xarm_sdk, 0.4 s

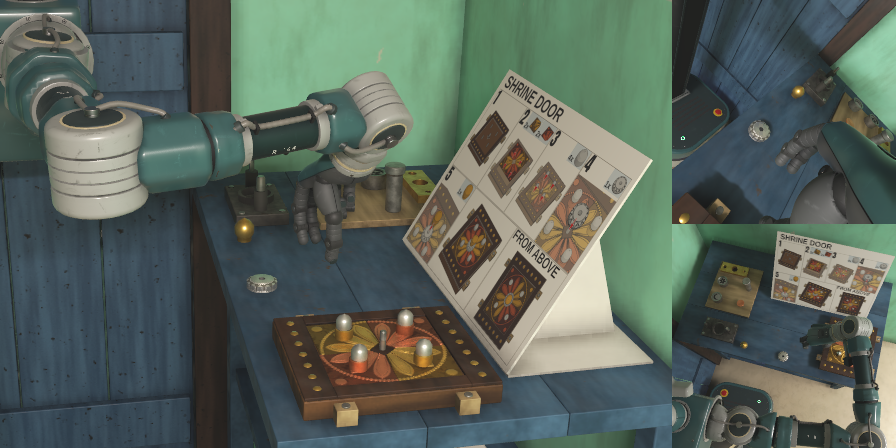R 380 -335 109, 0 -2 -100, -16 99 -1, 51, tips 15 14 124, 24 80 125, 6 80 126, -10 40 66, -22 39 59. Base. Camera 45 -1595 653, 25 89 -37, 97 -26 3
arm.set_servo_cartesian([379.9, -335.5, 108.8, -179.1, -0.3, -170.5])
arm.set_gripper_position(454)
arm.move_thumb(14.7, 13.6, 124.4)
arm.move_index(24.0, 79.7, 125.5)
arm.move_middle(6.1, 80.2, 125.6)
arm.move_ring(-9.6, 40.2, 65.9)
arm.move_little(-21.6, 39.1, 59.4)
base.move(0.0, 0.0, 0.0)

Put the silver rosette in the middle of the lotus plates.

arm.set_servo_cartesian([336.4, -236.8, 87.1, -179.8, -0.3, -170.6])
arm.set_gripper_position(450)
arm.move_thumb(14.8, 13.6, 124.4)
arm.move_index(24.2, 79.4, 125.2)
arm.move_middle(6.0, 80.3, 125.6)
arm.move_ring(-9.6, 40.0, 65.9)
arm.move_little(-21.6, 38.6, 59.8)
